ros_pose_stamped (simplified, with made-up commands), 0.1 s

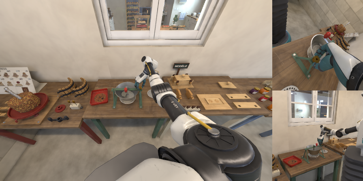R 549 -354 189, 0 0 -100, 6 100 0, 25, tips 15 27 125, 24 67 126, 6 67 126, -10 40 66, -22 39 59. Base. Head -29 47. Camera 62 -41 760, 60 -33 -73, -48 -87 0
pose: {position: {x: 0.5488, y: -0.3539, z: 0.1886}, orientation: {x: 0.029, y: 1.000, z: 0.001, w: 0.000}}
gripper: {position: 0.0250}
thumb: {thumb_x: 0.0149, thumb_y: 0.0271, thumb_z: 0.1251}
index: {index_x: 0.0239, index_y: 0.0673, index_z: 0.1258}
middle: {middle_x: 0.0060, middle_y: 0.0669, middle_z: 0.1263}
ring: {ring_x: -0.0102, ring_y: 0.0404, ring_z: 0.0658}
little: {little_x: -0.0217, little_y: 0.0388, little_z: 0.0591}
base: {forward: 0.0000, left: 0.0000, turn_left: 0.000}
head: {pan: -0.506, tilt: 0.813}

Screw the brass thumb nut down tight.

pose: {position: {x: 0.5486, y: -0.3553, z: 0.1882}, orientation: {x: 0.086, y: 0.996, z: -0.001, w: 0.001}}
gripper: {position: 0.0100}
thumb: {thumb_x: 0.0154, thumb_y: 0.0366, thumb_z: 0.1220}
index: {index_x: 0.0233, index_y: 0.0630, index_z: 0.1243}
middle: {middle_x: 0.0060, middle_y: 0.0622, middle_z: 0.1238}
ring: {ring_x: -0.0102, ring_y: 0.0405, ring_z: 0.0648}
little: {little_x: -0.0214, little_y: 0.0388, little_z: 0.0592}
base: {forward: 0.0000, left: -0.0001, turn_left: 0.000}
